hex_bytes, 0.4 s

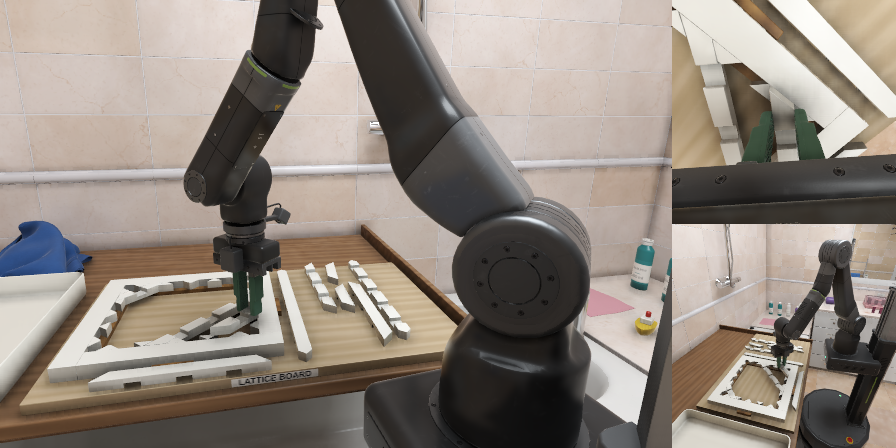R -149 330 685, 0 100 0, 85 0 -52, 21. Base. Camera 1201, 0 26 97, 100 -1 0

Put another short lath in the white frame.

7DD7EF8497FF7E7803FFF800800800
